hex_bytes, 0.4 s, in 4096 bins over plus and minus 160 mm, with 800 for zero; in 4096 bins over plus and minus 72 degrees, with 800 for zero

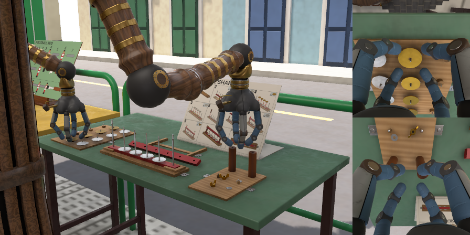R 201 407 1291, 0 100 0, -4 0 100, 39, tips 0 -30 179, 29 0 179, 0 29 179, -29 0 179. L -467 493 1689, 0 100 0, -100 0 -5, 59, tips 0 39 179, 39 0 179, 0 -39 179, -40 0 179. Base. Camera 520, 0 24 97, 100 2 0

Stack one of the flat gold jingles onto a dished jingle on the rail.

800800800800800800CBD800800800800800800800800800800800800803805883800800800B408007F37FF8008008007FF8137FE80E800800800800800
